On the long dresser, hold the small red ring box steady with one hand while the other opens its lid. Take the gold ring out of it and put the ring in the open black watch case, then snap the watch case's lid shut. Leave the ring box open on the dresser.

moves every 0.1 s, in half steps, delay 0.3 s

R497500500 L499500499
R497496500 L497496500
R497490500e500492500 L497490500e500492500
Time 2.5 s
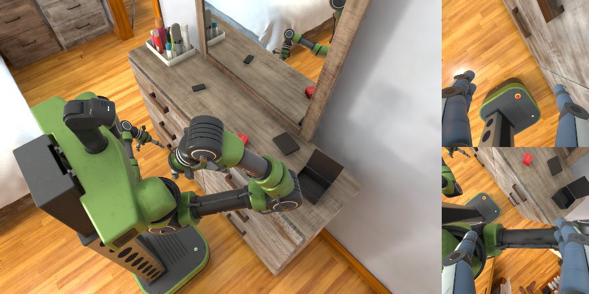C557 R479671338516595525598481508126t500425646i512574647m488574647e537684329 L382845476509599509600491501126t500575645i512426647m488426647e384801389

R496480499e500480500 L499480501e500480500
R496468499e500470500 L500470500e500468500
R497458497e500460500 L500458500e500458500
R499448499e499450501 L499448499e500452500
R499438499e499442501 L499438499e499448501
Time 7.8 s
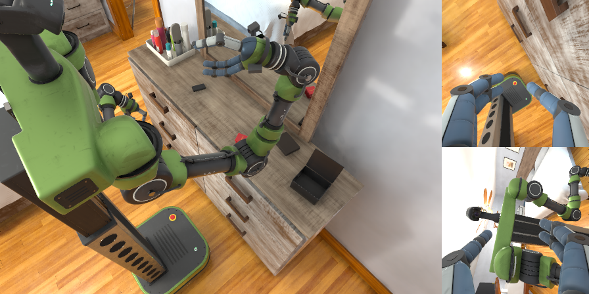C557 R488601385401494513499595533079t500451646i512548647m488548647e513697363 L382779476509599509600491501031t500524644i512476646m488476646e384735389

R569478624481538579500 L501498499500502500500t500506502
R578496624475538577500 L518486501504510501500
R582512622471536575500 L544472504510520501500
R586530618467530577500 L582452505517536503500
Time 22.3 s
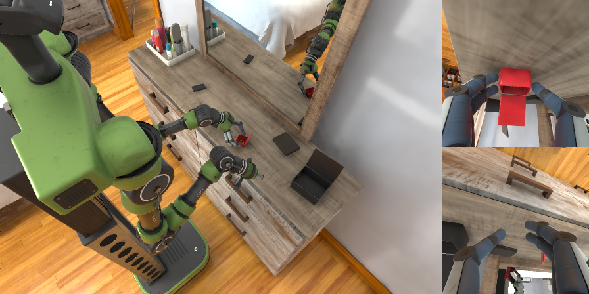C557 R522753380522591536411504544032t500475645i512524647m488524647e436736313 L514767435557577471545500589050t500534645i512466647m488466647e392736413

Lt500493498i500505499m500505499
Lt500488497i500509498m500509498
Lt500487497i500510498m500510498
Lt500487497i500511498m500511498
hold
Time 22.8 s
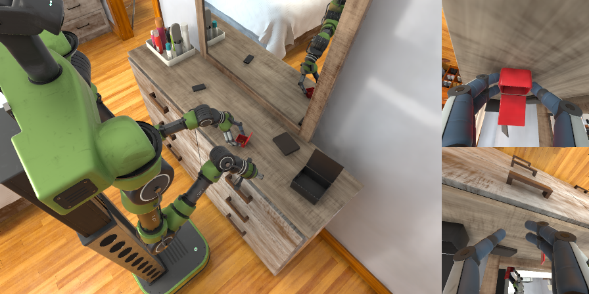C557 R522753380522591536411504545032t500475645i512524647m488524647e436736313 L514767435557577471545500589045t500531645i512468647m488468647e392736413

hold
L500492500493488501500i500511498m500511498
L503484497485478507500
L507474493475462512500
L511468489468452516500
L517466486461444517500
L522464483459440519500
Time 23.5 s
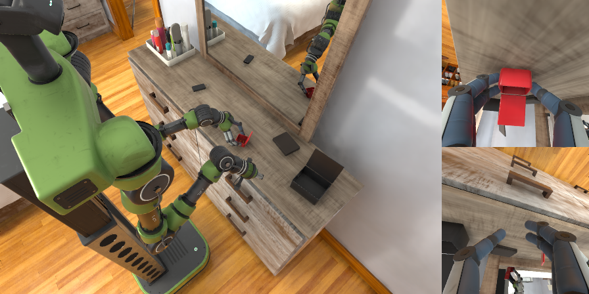C557 R522753380522591536411504545032t500475645i512524647m488524647e436736313 L515766434558577472535508593045t500530645i512468647m488468647e394736413

L529466479458440520500
L535468476458440520500
L538472473456440519500
L542474471458440517500
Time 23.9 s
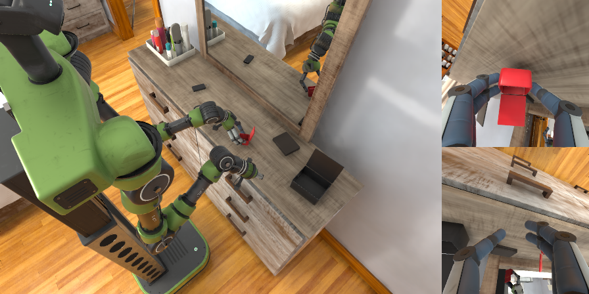C557 R523753380522591536411504545032t500475645i512524647m488524647e436736313 L518760432559576474501532595045t500530645i512468647m488468647e403733414

L546476467458440517500
L549478464458440517500
L553480463456440516500
L553482463456440516500
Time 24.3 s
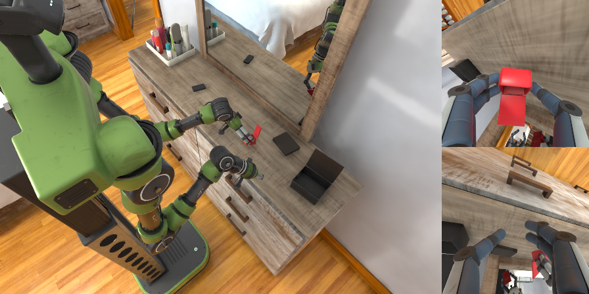C557 R523753380522591536411504545032t500475645i512524647m488524647e436736313 L526756427560576476465552578045t500530645i512468647m488468647e416728415

L558484461456440516500
L556486460456440516500
L558490461455440515500
L556492460455440515500
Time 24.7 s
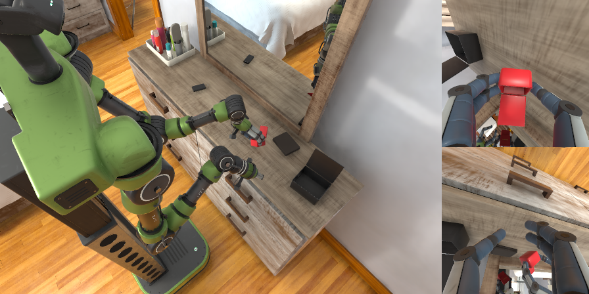C557 R523753380522591536411504545032t500475645i512524647m488524647e436736313 L534754421561576478440562551045t500530645i512468647m488468647e429721415

L556494460455440515500
L555496461455440515500
L553498463455440515500
L552502464455440512500
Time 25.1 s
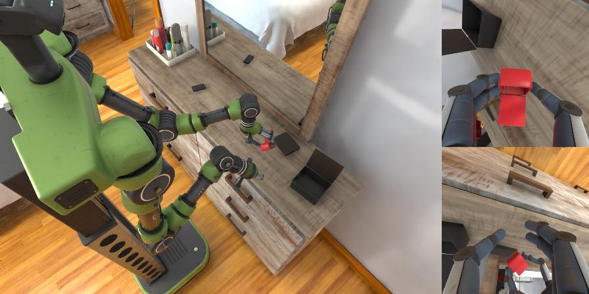C557 R523753380522591536411504545032t500475645i512524647m488524647e436736313 L545752414561577480422563505045t500530645i512468647m488468647e440713415

L549504467455440512500
L546506467455438512500
L542508471453438510500
L538512473453438510500
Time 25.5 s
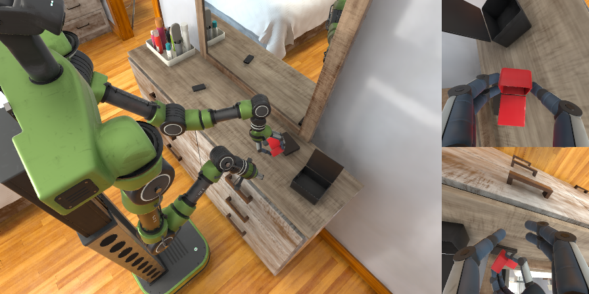C557 R523753380522591536411504545032t500475645i512524647m488524647e436736313 L555753407561577481423552462045t500530645i512468647m488468647e448705416

L531514477455440509500
L528516480455440509500
L521518484455440509500
L515520487456442507500
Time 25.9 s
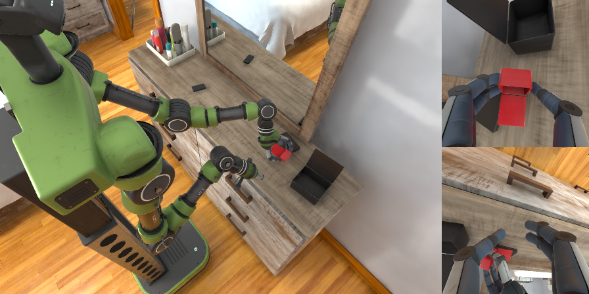C557 R523753380522591536411504545032t500475645i512524647m488524647e436736313 L562755402562577484441532426045t500530645i512468647m488468647e452700416

L507518493460450500500
L497516497466462489500
L490508502476476479500
L483502503484488470500
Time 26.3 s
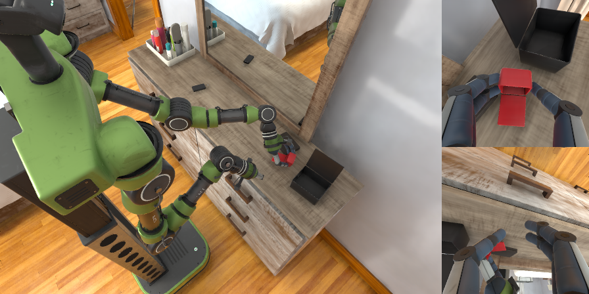C557 R523753380522591536411504545032t500475645i512524647m488524647e436736313 L565758400562577485465511407045t500530645i512468647m488468647e451702416

L482496504490496468500
L479494504493500465500
L479492504493500465500
L477492503494500466500
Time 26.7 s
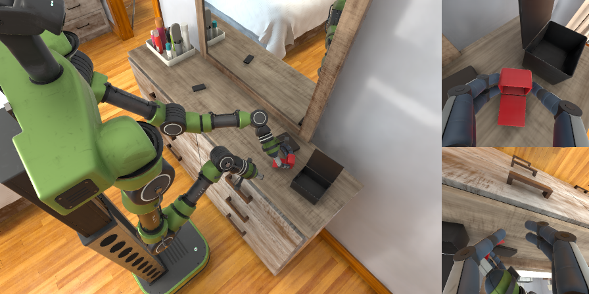C557 R523753380522591536411504544032t500475645i512524647m488524647e436736313 L565759400572567484479500402045t500530645i512468647m488468647e441712416

L477490503494500466500
L479490504494500466500
L477490506493500465500
L477490506493500468500
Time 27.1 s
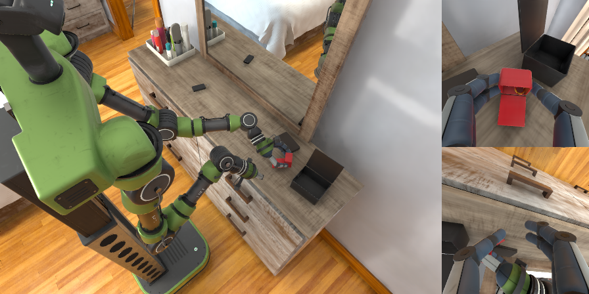C557 R523753380522591536411504544032t500475645i512524647m488524647e436736313 L562758400585549481479500402045t500530645i512468647m488468647e433719416

L479492504493500470500
L482492502494500475500
L487494502496500482500
hold
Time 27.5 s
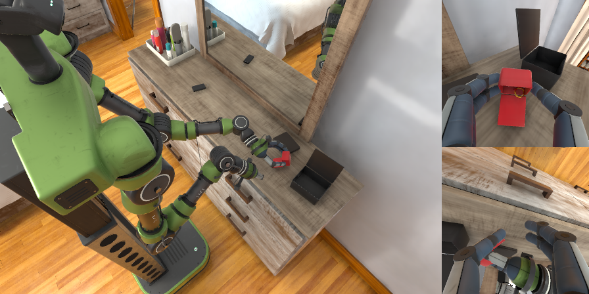C557 R523753380522591536411504544032t500475645i512524647m488524647e436736313 L559756401592534480479500402045t500530645i512468647m488468647e426723417

hold
hold
hold
hold
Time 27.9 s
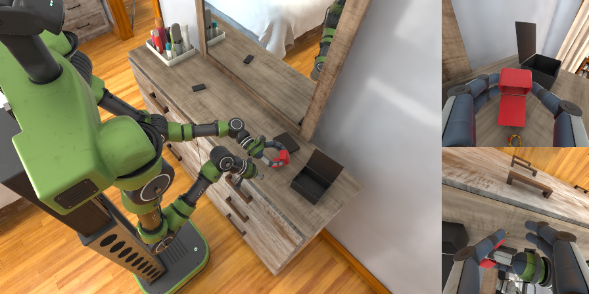C557 R523753380522591536411504544032t500475645i512524647m488524647e436736313 L557755402595524479479499402045t500530645i512468647m488468647e424724417

hold
L496496499
hold
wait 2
L496494501513506501500
